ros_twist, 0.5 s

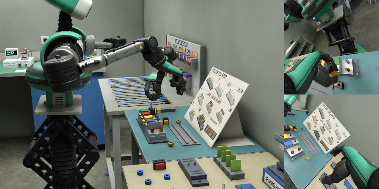R 399 -305 254, 1 -1 -100, 94 35 1, 82, tips 15 -2 124, 24 95 126, 7 95 125, -10 40 66, -21 39 59. L 423 100 147, 1 0 -100, 87 50 1, 42, tips 15 -18 124, 24 -75 126, 6 -75 125, -10 -42 56, -22 -42 51. Base. Camera 78 -1557 582, 16 95 -25, 98 -17 -2

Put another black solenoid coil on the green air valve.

right_twist: {linear: {x: 0.000, y: 0.000, z: 0.000}, angular: {x: 0.00, y: 0.00, z: 0.00}}
right_gripper: {position: 0.083}
right_thumb: {thumb_x: 0.000, thumb_y: 0.000, thumb_z: 0.000}
right_index: {index_x: 0.000, index_y: 0.000, index_z: 0.000}
right_middle: {middle_x: 0.000, middle_y: 0.000, middle_z: 0.000}
right_ring: {ring_x: 0.000, ring_y: 0.000, ring_z: 0.000}
right_little: {little_x: 0.000, little_y: 0.000, little_z: 0.000}
left_twist: {linear: {x: -0.026, y: -0.045, z: 0.014}, angular: {x: 0.00, y: 0.01, z: -0.91}}
left_gripper: {position: 0.028}
left_thumb: {thumb_x: 0.000, thumb_y: 0.000, thumb_z: 0.000}
left_index: {index_x: 0.000, index_y: 0.000, index_z: 0.000}
left_middle: {middle_x: 0.000, middle_y: 0.000, middle_z: 0.000}
left_ring: {ring_x: 0.000, ring_y: 0.000, ring_z: 0.000}
left_little: {little_x: 0.000, little_y: 0.000, little_z: 0.000}
cmd_vel: {linear: {x: 0.000, y: 0.000}, angular: {z: 0.000}}
